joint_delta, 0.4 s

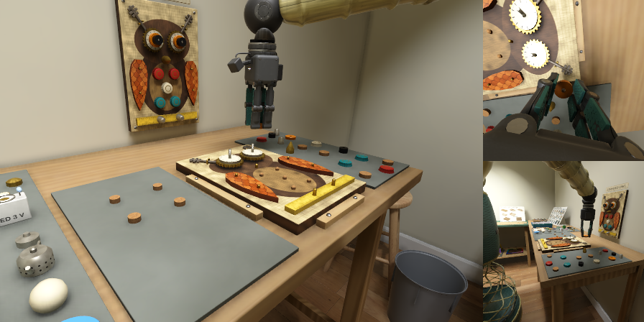R joints 128 46 51 99 -66 -78 -23, 758 -284 875, 0 0 -100, 91 -42 0, 29. Torso joints 425. Camera 288 202 1008, 69 -64 -34, -67 -74 3

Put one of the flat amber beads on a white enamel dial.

R505451518555517528591489
